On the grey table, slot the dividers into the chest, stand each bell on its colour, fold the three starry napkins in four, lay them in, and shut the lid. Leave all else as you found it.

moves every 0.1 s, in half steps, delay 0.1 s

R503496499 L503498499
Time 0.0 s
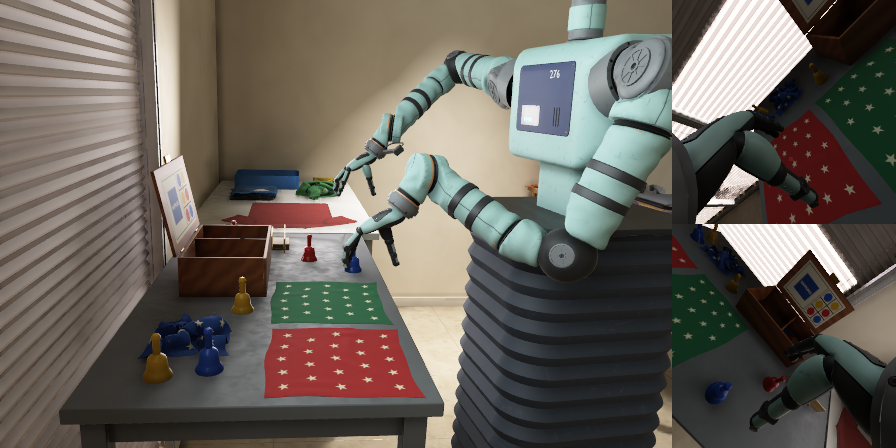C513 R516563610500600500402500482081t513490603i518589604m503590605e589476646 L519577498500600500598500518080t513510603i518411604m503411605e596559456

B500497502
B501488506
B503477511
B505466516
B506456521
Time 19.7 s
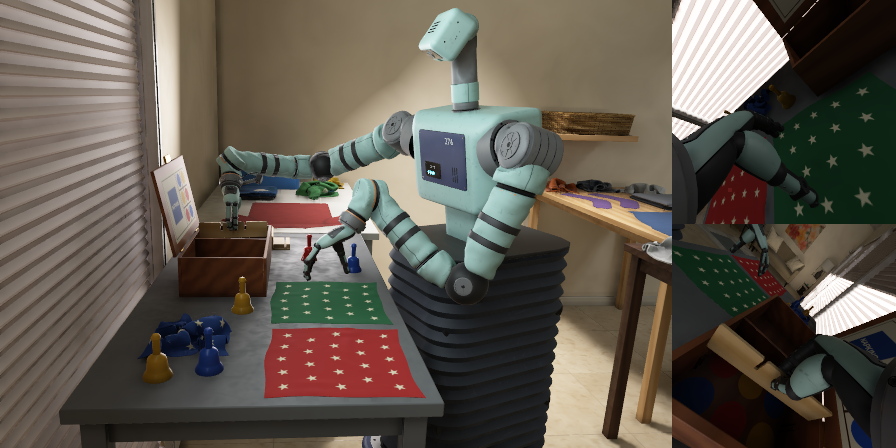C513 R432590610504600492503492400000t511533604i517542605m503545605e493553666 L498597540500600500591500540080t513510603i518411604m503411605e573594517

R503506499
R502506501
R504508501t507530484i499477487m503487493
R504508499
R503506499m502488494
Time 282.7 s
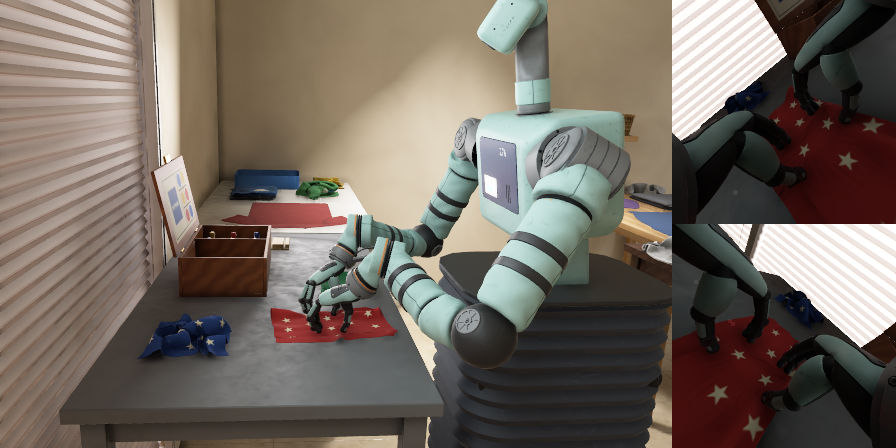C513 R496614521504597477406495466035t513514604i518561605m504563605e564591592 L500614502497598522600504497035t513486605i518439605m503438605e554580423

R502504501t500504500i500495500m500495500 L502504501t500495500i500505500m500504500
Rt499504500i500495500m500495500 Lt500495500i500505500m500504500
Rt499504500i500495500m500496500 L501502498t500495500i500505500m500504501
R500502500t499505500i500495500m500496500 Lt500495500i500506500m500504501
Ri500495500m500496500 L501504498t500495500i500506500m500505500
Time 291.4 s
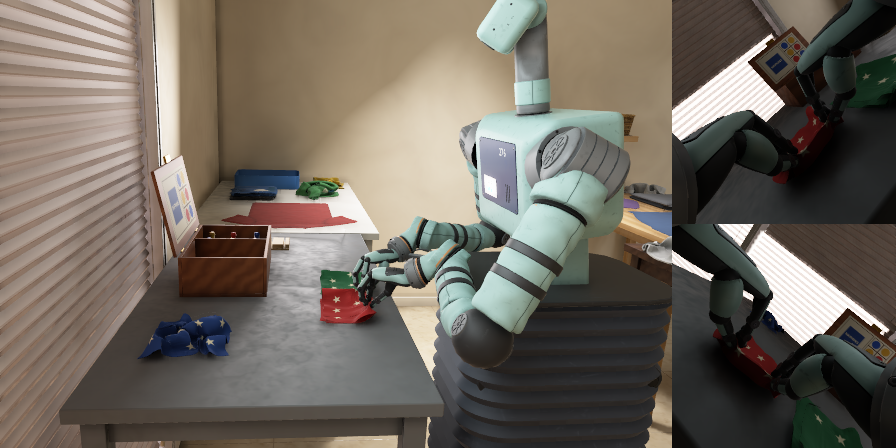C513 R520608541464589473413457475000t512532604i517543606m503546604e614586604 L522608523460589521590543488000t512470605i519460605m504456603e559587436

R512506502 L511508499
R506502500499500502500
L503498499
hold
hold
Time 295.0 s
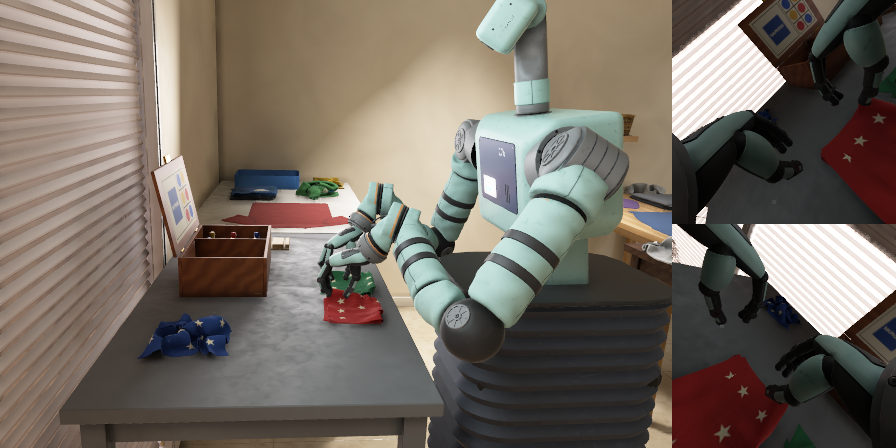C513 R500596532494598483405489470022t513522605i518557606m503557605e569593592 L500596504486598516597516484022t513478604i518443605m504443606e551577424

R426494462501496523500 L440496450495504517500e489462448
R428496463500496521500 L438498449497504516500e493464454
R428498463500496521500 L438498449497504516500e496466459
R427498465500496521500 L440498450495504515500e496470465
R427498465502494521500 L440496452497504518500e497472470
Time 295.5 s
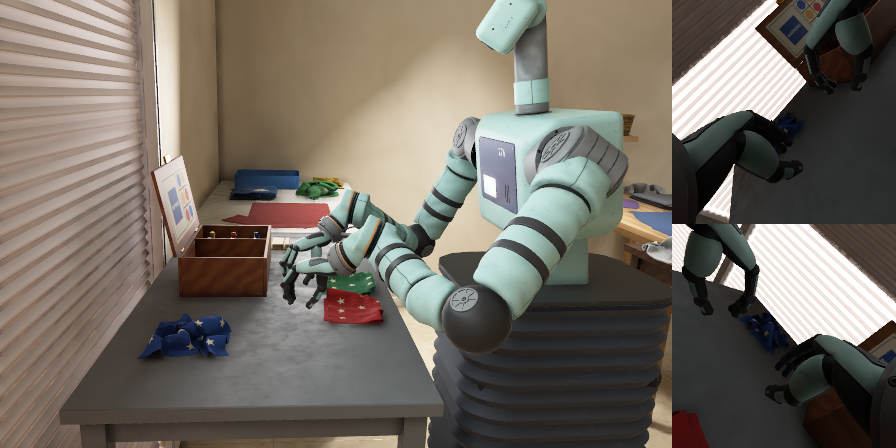C513 R480596522478596483410473466022t513522605i518557606m503557605e558590588 L484596491473596513594529480022t513478604i518443605m504443606e549569414

R427500465502494521500 L440498452497504518500
R425504464500496521500 L438502456497504516500
R427510467498498518500 L434508463497502516500
R427516473498498514500 L431516472498500512500
R427522477497498510500 L429522484501500509500
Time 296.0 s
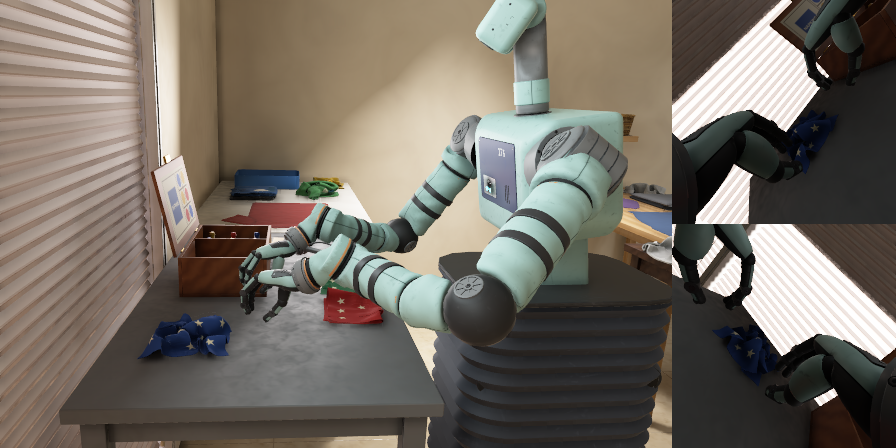C513 R456598512462591483417458462022t513522605i518557606m503557605e543584580 L463598478459591511587542476022t513478604i518443605m504443606e547563409

R434526482496500507500 L435524492502500507500
R444526485496500507500 L447524496502500507500e476500530
R461518490498500506500 L465518499e482500526
R476510495499500504500 L479508502501500503500
R490504497 L491502501
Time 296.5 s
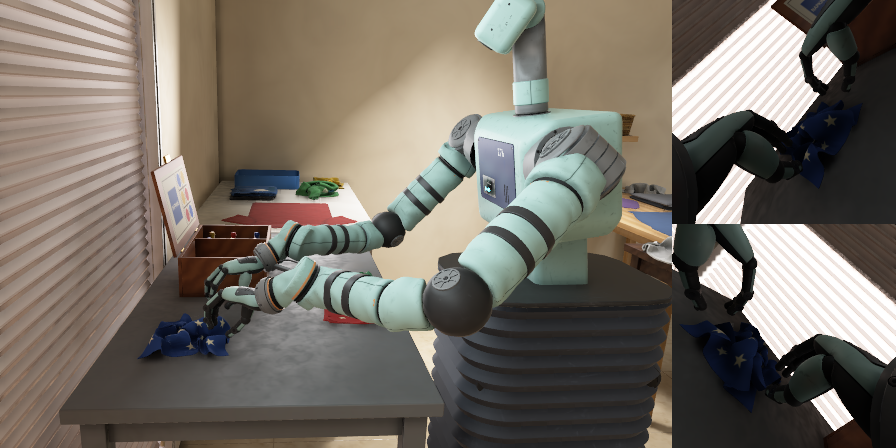C513 R442604507458589481419454463022t513522605i518557606m503557605e535578573 L449604477455588513585547476022t513478604i518443605m504443606e542564416

hold
hold
hold
hold
R502506501 L499504502
R502514501 L497514501
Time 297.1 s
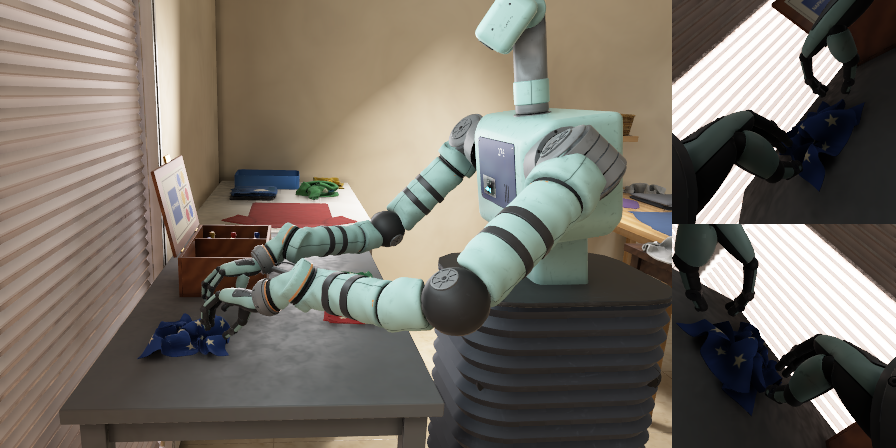C513 R442606507458588481420453463022t513522605i518557606m503557605e535579572 L448605477455588513585547476022t513478604i518443605m504443606e542564416

R500520500499502502500 L497522501
R501524498 L499524504499500502500
R501518498 L499518502
R502510501 L499510502
R502504501 L500504500498500499500
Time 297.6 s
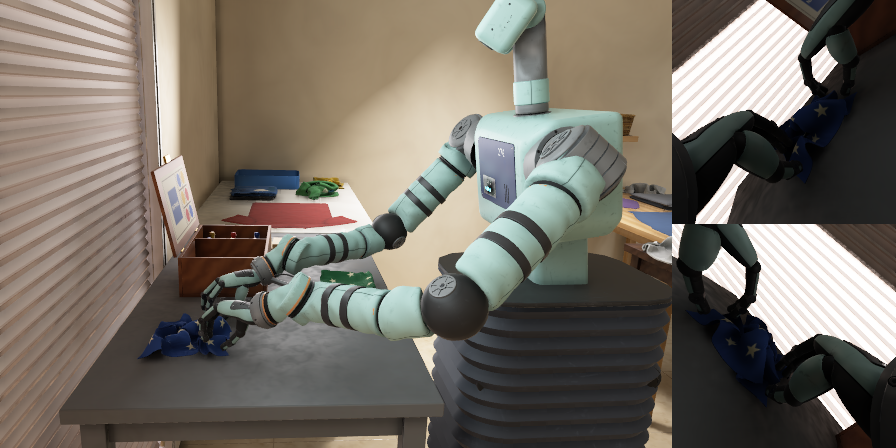C513 R441611507457588481420453464022t513522605i518557606m503557605e536579570 L447611477454588513585547476022t513478604i518443605m504443606e543567419

hold
L502496501
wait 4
R502498501 L502498501
R500500500 L502500501
R500500500 L499500502
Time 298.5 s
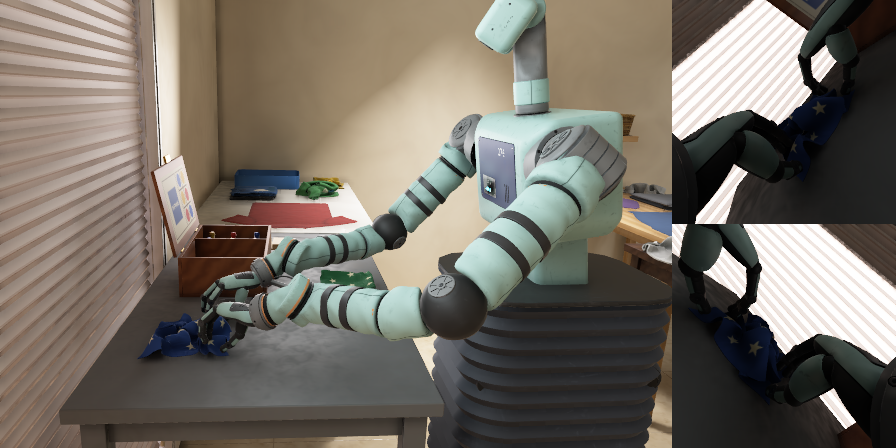C513 R441612507457588481420453464022t513522605i518557606m503557605e537580570 L447612477455588512585547476022t513478604i518443605m504443606e543567420

R500500500
R500500500 L501498503
R500502500 L501500503
hold
R502500501 L500500500
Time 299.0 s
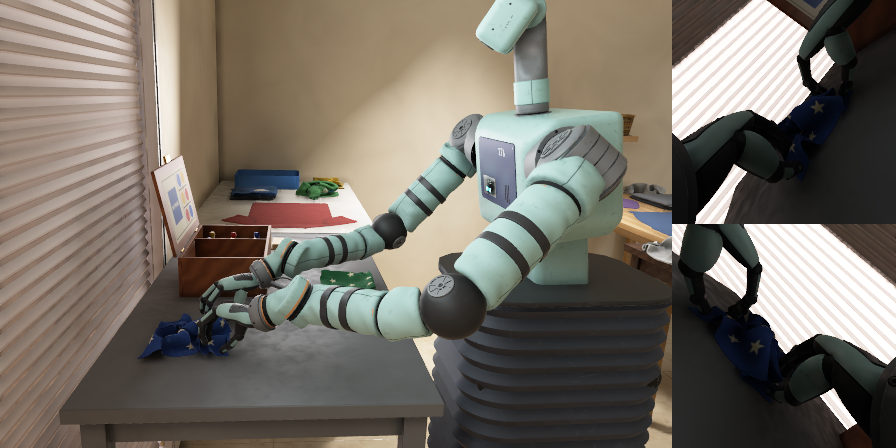C513 R441613506457588481420453464021t513524604i518557606m503557605e536579569 L447612478455588512585547476022t513478604i518443605m504443606e542567421

Rt500498500
Rt500497500
hold
Rt500496501
L503498499
R504500499t500496501 L503500497t499502501
R508500500t500495501 L506500494
R512502502 L510500488t499503501
R515502500t501494501 L511502485t499504501
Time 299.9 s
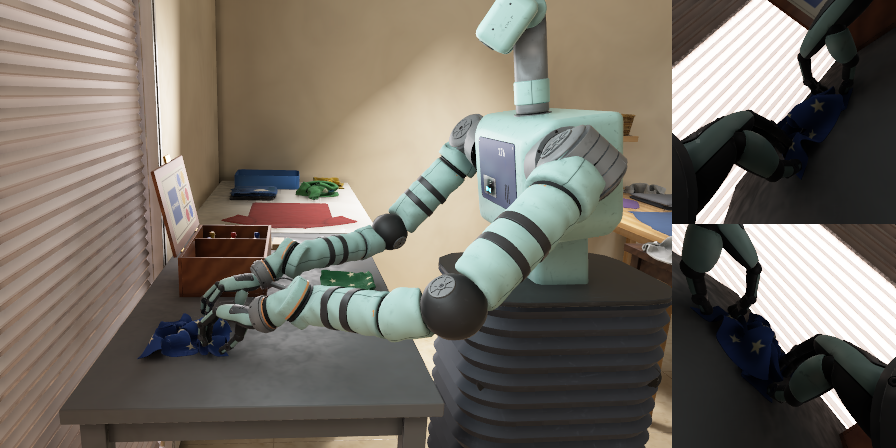C513 R441613506457588481420453464020t512524604i518557606m503557605e537580569 L447613476455588512585547476019t513475604i518443605m504443606e543568419

R516504501 L514504481t499505501
R517504499t501492502 L516506476t499506501
R519506500 L517506474t498508501
R521506500t501490502 L517508472t498509501
R521508500 L518508474500500500500t498511501
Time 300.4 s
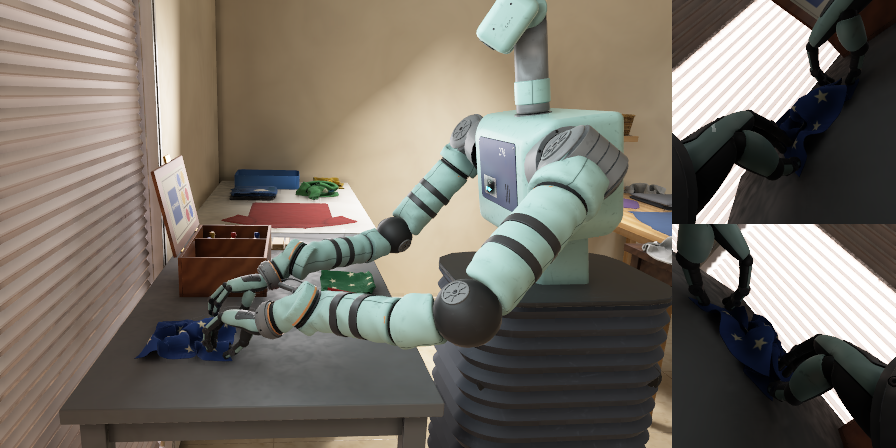C513 R446613506457588481420452464017t513527604i518557606m503557605e541583570 L451613471455588512585547476016t514472604i518443605m504443606e547568414

R521510500t501487502 L519510472t497513502
R521510500t501485502 L519510472t497515502
R523510501t501484502 L517510472t497517503
R521510500501500498500t501482503 L517512472t496519503
R521512500t501480503 L518512470t496521503
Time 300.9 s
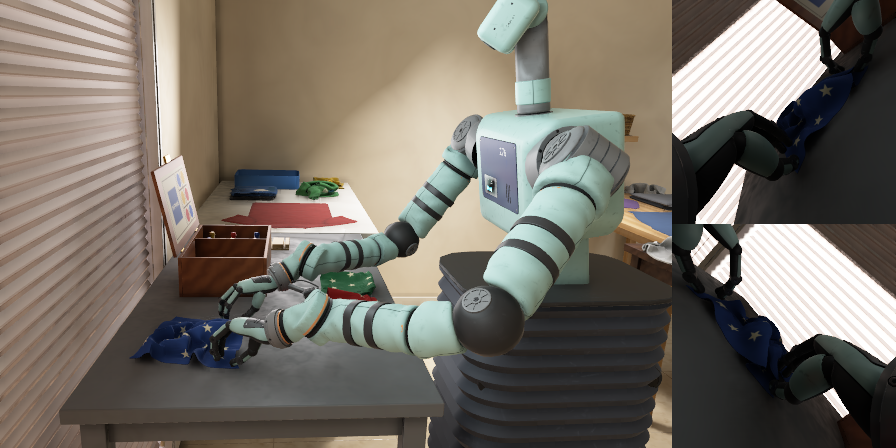C513 R451614506456588480420452464016t513529603i518557606m503557605e544585571 L456614465454588513585547476014t514470602i518443605m504443606e552568410

R521512500t501479503 L520514470t496523503
R521512500t501476503 L520514470t495524503
R523514501t501475503 L520514470501500498500t495526503
R521514500t501473503 L518516470t495528503
R519516500t501471502 L517516474t494530502
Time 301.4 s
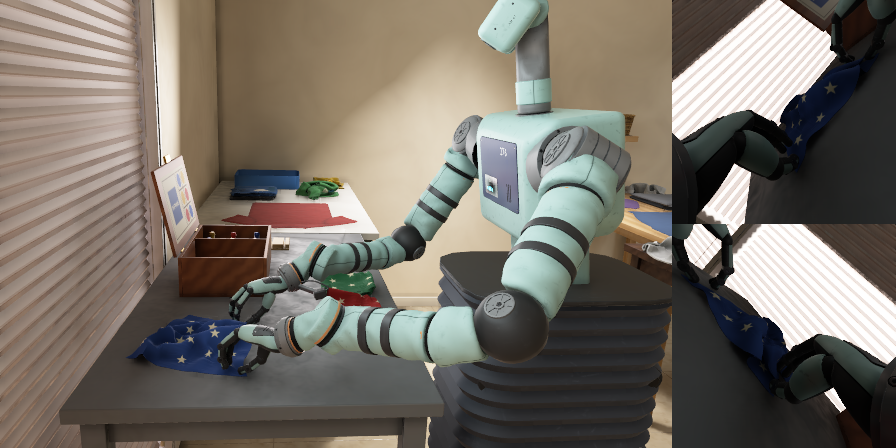C513 R456614507456588480420452464015t513530603i518557606m503557605e549588572 L460614458454588513585548476014t514470602i518443605m504443606e557567404

R517514499t501470502 L515516478t494532502
R513514500t501468502 L509516484t494533502
Rt501467502 L506514487t493535502
R504514501t501466502 L505514491t493536501
Rt502465501 L504516493t493537500
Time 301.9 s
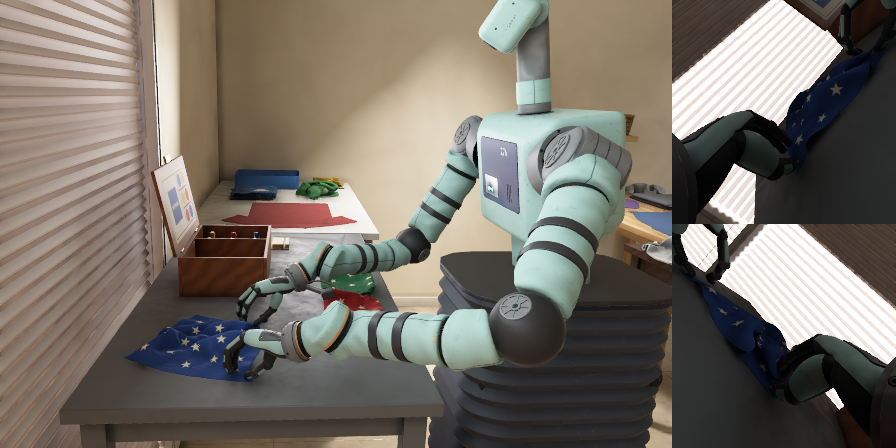C513 R459614506456588480420452464016t513529603i518557606m503557605e551589573 L463614454454588514585548476015t514471603i518443605m504443606e560567401

Rt502465500 Lt493537499
Rt502465500
Rt501476502
Rt500490501i500496499m500499499 Lt494536499
Rt500501500i500492498m500496499
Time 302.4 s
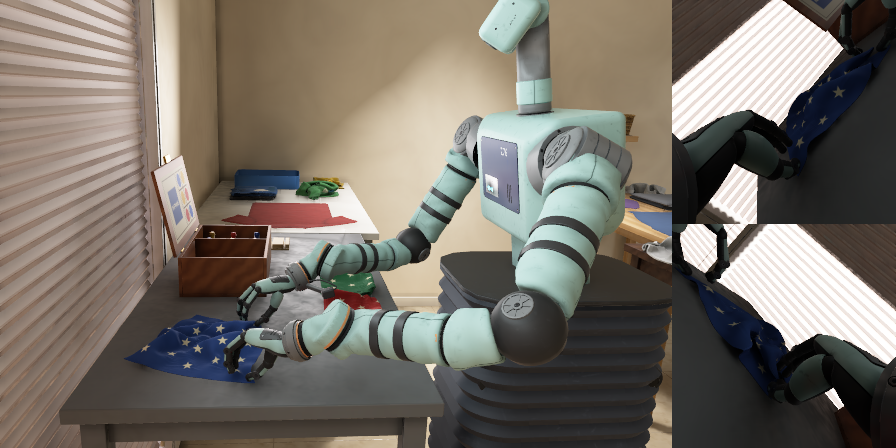C513 R460613506457588480420452464018t513526603i518557606m503557605e551589573 L464613454454588514585548476018t513474603i518443605m504443606e560566400

R500514500t501507497i499488496m500494498 Lt495535499
Rt501507499i499489497m500494499 Lt495534499
Rt500502500i500494498 Lt496533499
Rt499496502i500499500 Lt496532500
Rt499493503i500501502m500499501 Lt496531500
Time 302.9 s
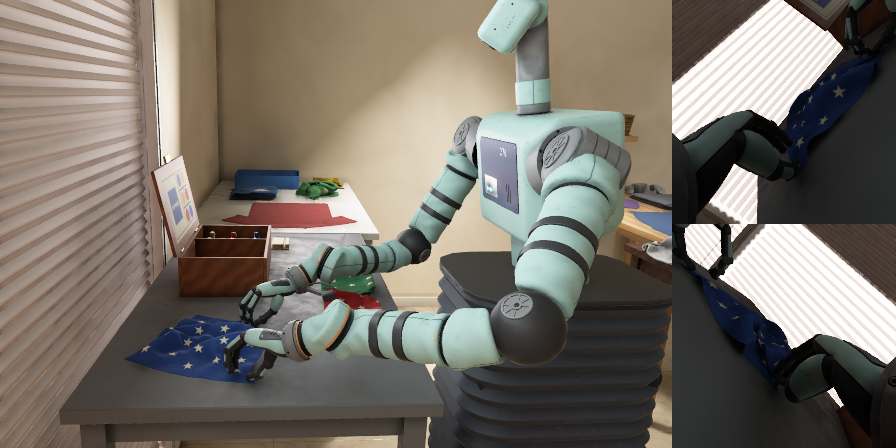C513 R460615507457588480420453464000t514536600i517545603m503550603e552590573 L463613454455588513585547476019t513475603i518443605m504443606e560566400

Rt499492503i500501502m500500501 L503518497t496529500
Rt499492503 Lt496528500
Rm500499500 Lt496527501
Rt499492503 Lt496526501
Rt499491503i500501500 Lt497525501
Rm500500501 Lt497524501
Lt497523502
Lt497522502
Rt499491503 Lt497521502
L503514497
Lt497520503
Lt497519503
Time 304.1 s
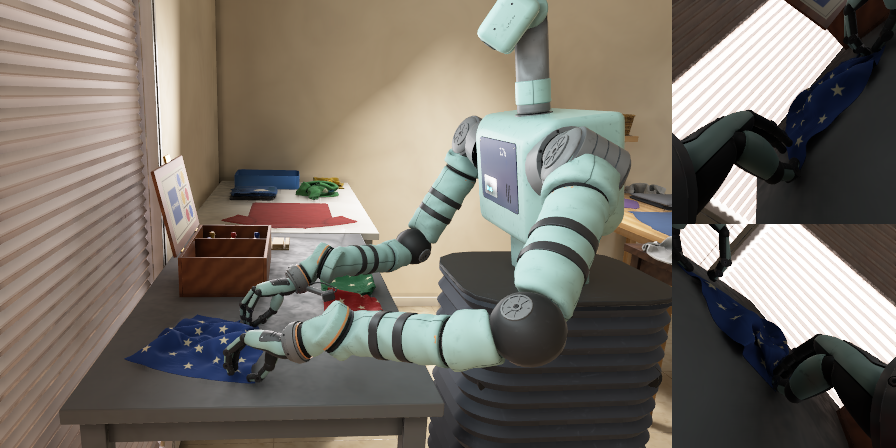C513 R460615506457588480420453464001t513535601i517547604m503549605e552590573 L464614454455588513585547476018t514474601i518443605m504443606e560566400

hold
Lt498519503
hold
Lt497519503
Ri500500501
Lt497520504
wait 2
Ri500504500m500505499 Lt497521504
Lt497522504
Ri500510502m501508502 Lt497523503
Ri500510502m501510503 Lt496524503
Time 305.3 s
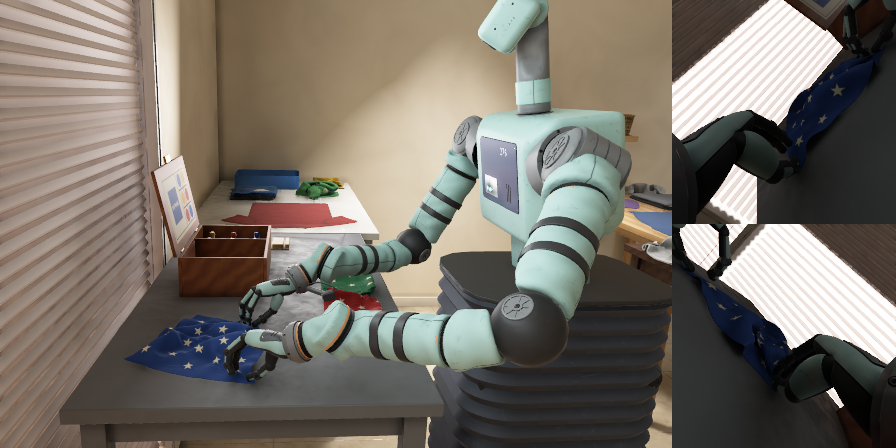C513 R460615506457588480420453464004t513535601i517550605m503552604e552590573 L464614453455588513585547476017t514473602i518443605m504443606e560566400

Ri500510501m500510502 Lt496525503
Ri500510501m500509502
Ri500510500m500509501 Lt496526502
Ri500510500m500509500 Lt496527502
Ri500510499m500508499
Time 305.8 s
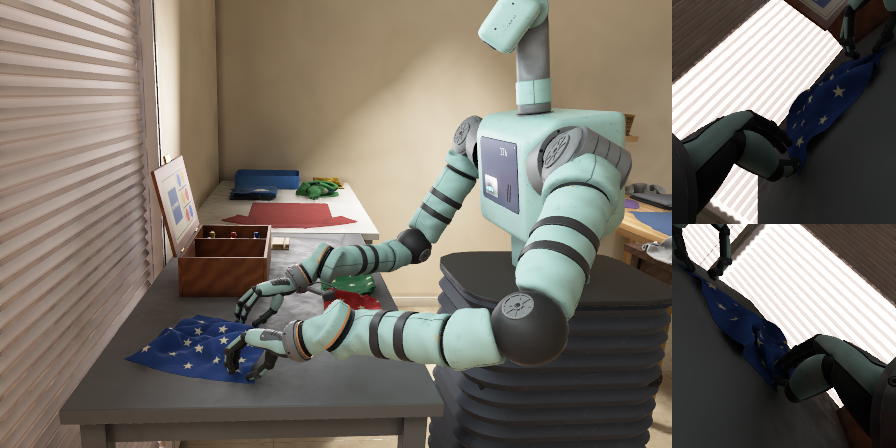C513 R460615506457588480420453464019t513535601i517566608m504567608e552590573 L464613454455588513585547476017t513473603i518443605m504443606e560566400

Ri500510499m500508499 Lt496528501
Ri500509499m500508499 Lt496528501
Ri500506499m500509499 Lt496529501
Ri500505499m500508499
Rm500508498 Lt496530501
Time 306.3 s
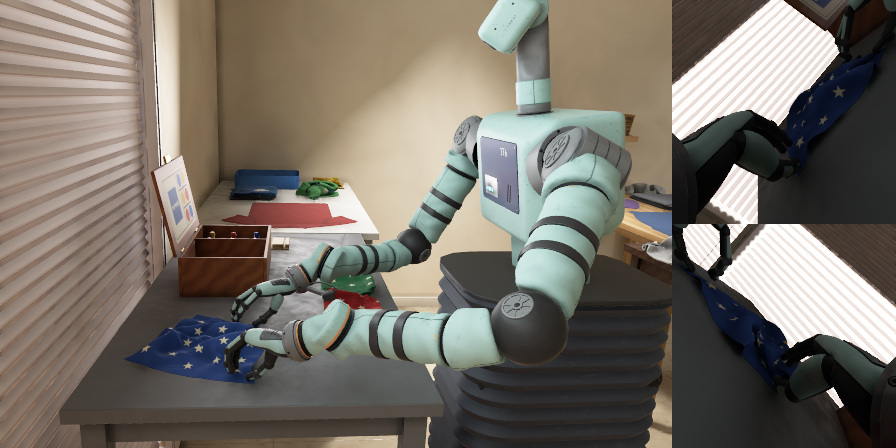C513 R460615506457588480420453464034t513534601i517580606m504581607e552590573 L464613454455588513585547476018t513474603i518443605m504443606e560566400

R502504501m500505499 L503516497
R507504498i500501500e500500506 L504512495t496531500
R514504496i500501500e501500509 L511510493t496531500
R519504493i500501500e506502508 L522508490
R526504491i500502500e508504509 L530510484
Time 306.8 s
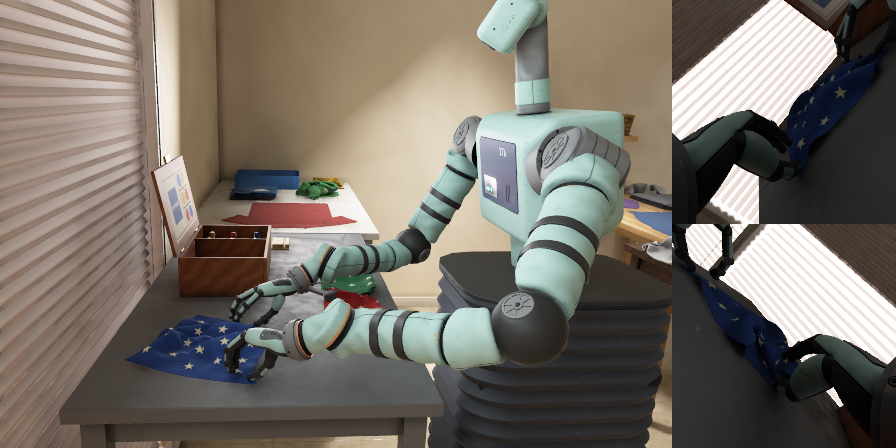C513 R461615506457588481420453464038t513535601i517583606m504587605e552590574 L464613453455588513585547476021t513477604i518443605m504443606e561566399

R530504491i500502500e507504513 L533512483
R530504491i500503499e510504509 L533512483t498524500
R530504491 L533514483
R530504491 L533514483t499522500
R531504489e516506501 L535514482t500522500
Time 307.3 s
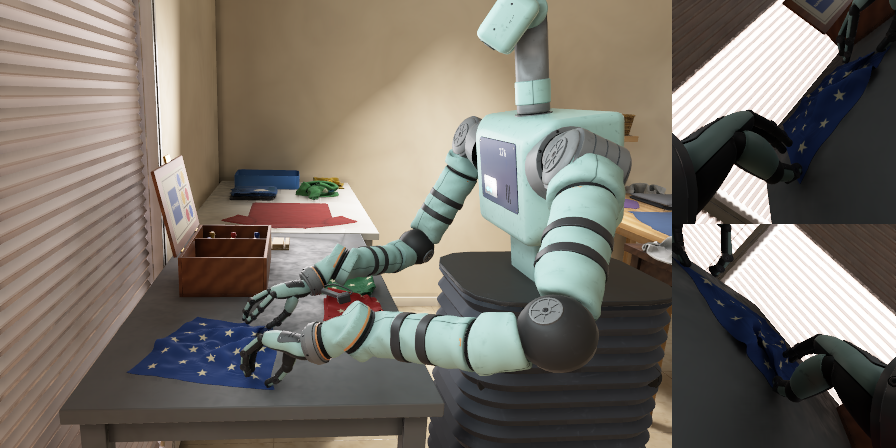C513 R469615504457588481420453464039t512535601i517585606m504587605e555591576 L472612450455588513585547476023t511479604i518443605m504443606e568565395

R531504489e508502509 L535512482t500521500
R530504491e508504507 L533512483t500521501
R530504491e515506500 L533512483t499520501
R530504491 L534512483t499519501
R530504491 L532512485
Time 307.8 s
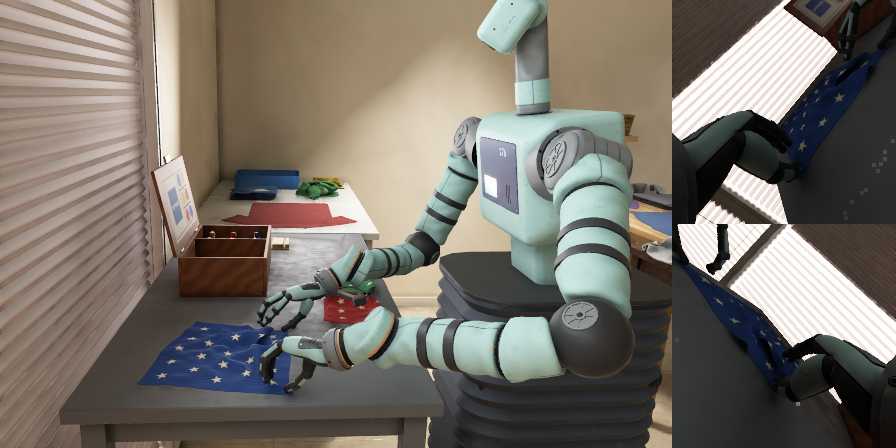C513 R477615501457588481420453464039t512535601i517585606m504587605e559593577 L480613445455588513585547476022t513478604i518443605m504443606e576564391

R528504490e510504503 L529510486
R521504492e500500506 L523510488t499520502
R512504495e496498507 L515510492t499519502
R507504498 L509510497t498519502
R504504499
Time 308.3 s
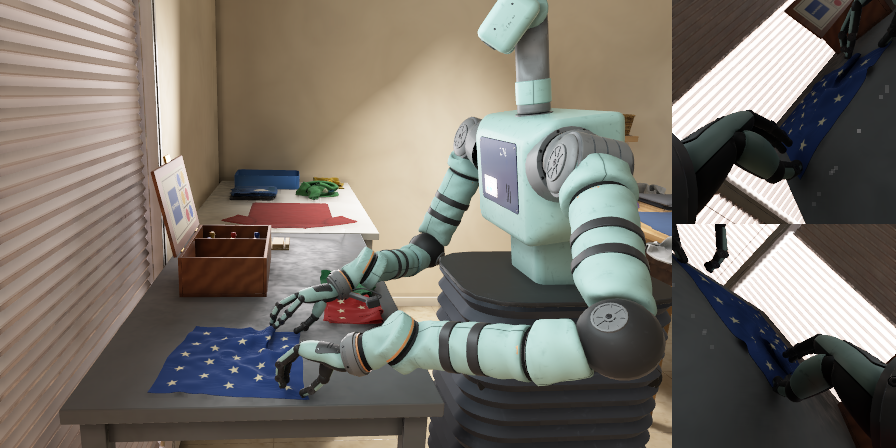C513 R482615499457588481420453464039t512535601i517585606m504587605e561593578 L486613442455588513585547476021t514477604i518443605m504443606e582563388

hold
hold
R503504499 L505510497
R509504499 L509506499
R519504500 L515504498t497521501
R529502503 L527504500
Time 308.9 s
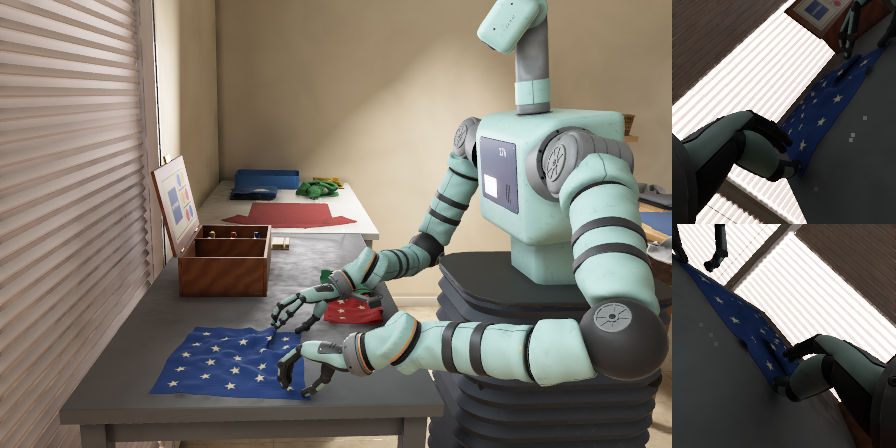C513 R483615499457588481420453464039t512535601i517585605m504587605e562594578 L487613442455588513585547476021t513477604i518443605m504443606e583563388

R537502503 L535506502
R543504503 L543506503
R547504504 L547506502t501517500
R551504505e534506511 L549508503
R551502503 L549508503t502515500
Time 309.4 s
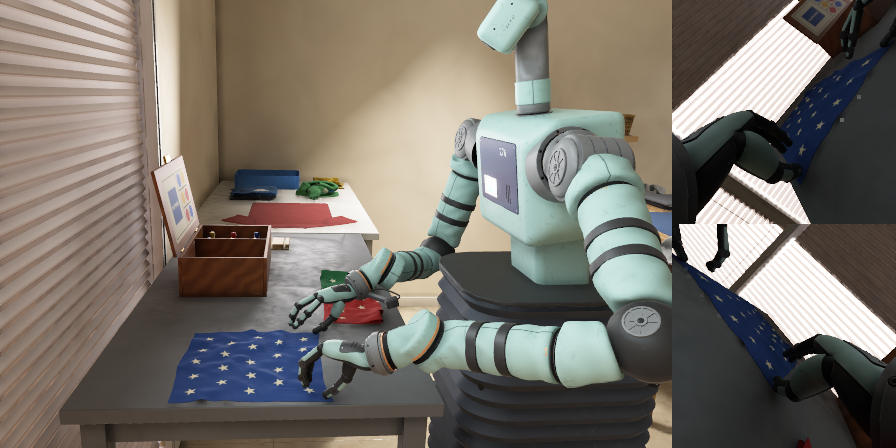C513 R493615500457588481420453464039t512535601i517586605m504587605e570596579 L497612442455588513585547476024t510480605i518443605m504443606e591563387

R549502505 L549506503t502515501e542502500
R547504502t500491503 L551506505t503514501e544500501
R549504503 L551506505t503513502e545502503
R551502505 L549506503t503512502e547502504
R551504505 L549506503t503512502e546500506
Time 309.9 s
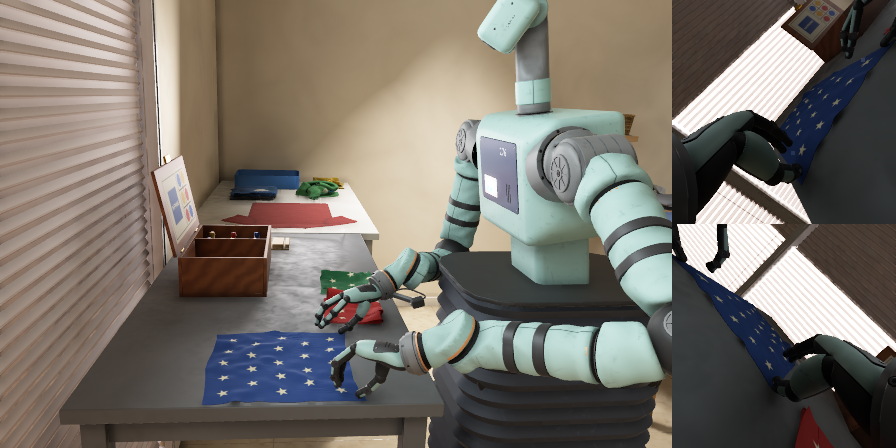C513 R508615501457588481420453464039t513535601i517586605m504587605e583598582 L511612443455588513585547476023t512480604i518443605m504443606e605562386

R549504505 L549506505t502512501e546500508
R549502503 L549506505e548500508
R549502505 L547506502e548498508
R545502503 L543506503e545498510
R539502504 L539504504e541498511
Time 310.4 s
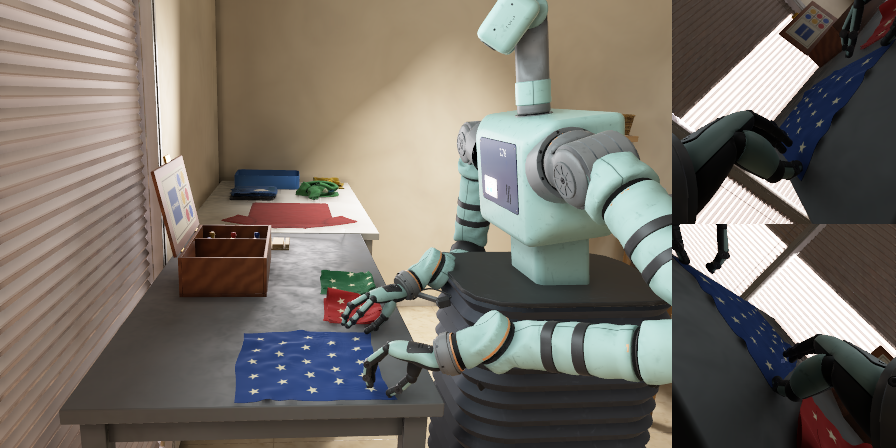C513 R520615501457588481420453464039t513535601i517586605m504587605e591598584 L523613444455588513585547476022t513478604i518443605m504443606e615561387

R530504503 L529504503t501513502e531498509
R518504502 L518504502e519500508
R510504501 Le511502505
Lt500513501
hold
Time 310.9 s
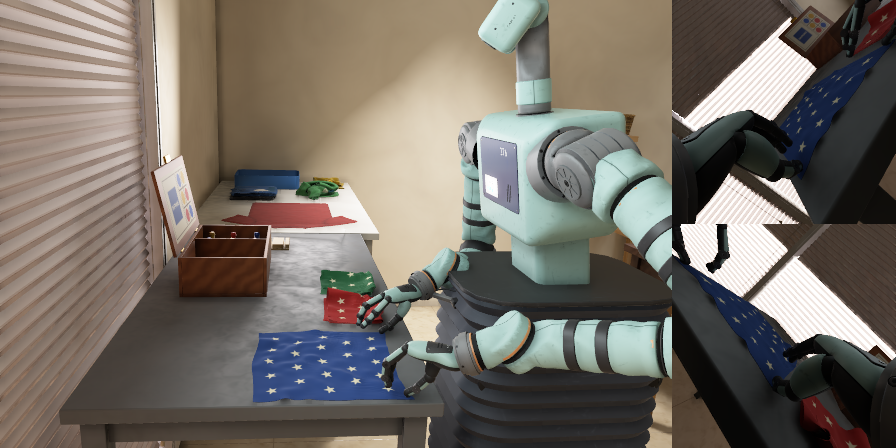C513 R526615502457588481420453464039t512535601i517586605m504587605e597597585 L529613444455588513585547476021t514477605i518443605m504443606e622559389

hold
R500488500t500476503i500496500m500495500 L499490502t500520500i500494500m500494499
R497472497i500490500m500489500 L497474503t500527499i500489500m500489499
R494460492503496499500t500481502m500488500 L485464508498504499500t500523498m500490500
R492454485503490497500i500494499m500488500 L473460513496510499500t499504499
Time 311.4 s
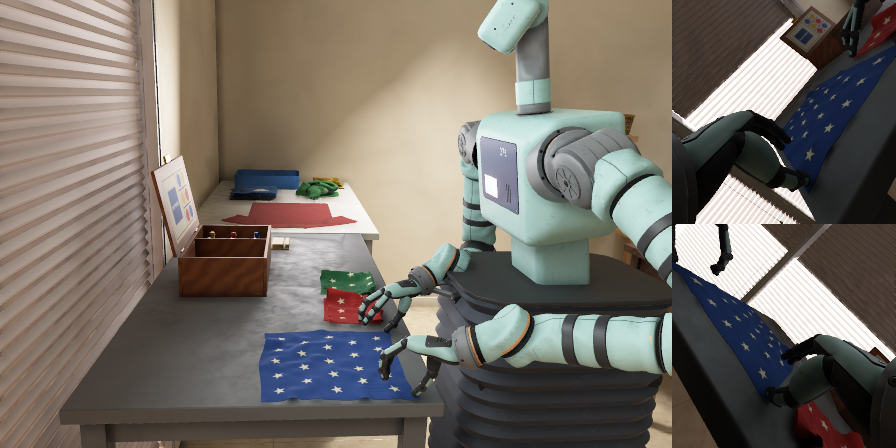C513 R526611501457588481420453463050t513516604i517578607m504580605e597597584 L528609445455588513585547476049t514497605i518436605m504436605e621558387

R493466483504482495500i500493499m500490500 L465472518495518494500t499491500
R492482485507474492500i500497500m500495500 L458484520492526491500t499487501
R493488483509470490500i500496500m500497500e432498508 L452488521491528489500
R494490479509470490500i501500500m500499500e430496503 L449488524491530489500
R494490477509470492500t500505500i500497500m500498500e432494498 L448488526491530489500
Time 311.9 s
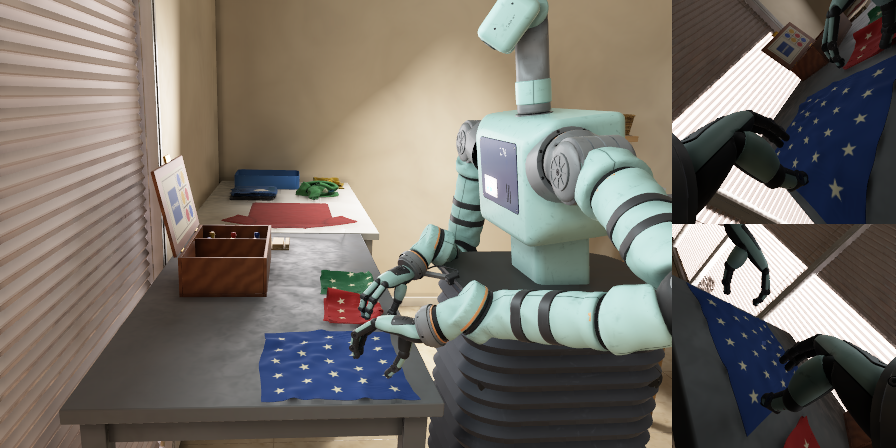C513 R524605495469593479428463441046t513511605i517571606m504569606e581597583 L515604451466593516580537453045t512490605i518432605m504432605e592546379

R494488477509470492500t501500500i500499500m500499500 L447488523491530489500
R494490477509470490500t500502500i500498500m500498500 L447486523491530489500
R494490477507470490500t500498500i500498500m499500500 L448486526491530489500
R496492478507470490500 L452488525491530489500
R497494476509470490500m500501500 L457490524491532489500
